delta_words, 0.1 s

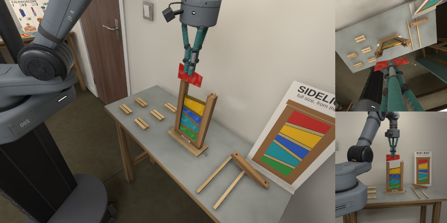R 89 240 510, 0 100 0, 91 0 -41, 8. Base. Camera 591, 4 63 77, 100 -7 0

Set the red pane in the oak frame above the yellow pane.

R right 29 up 8 ccw 7 close 2 B500500500
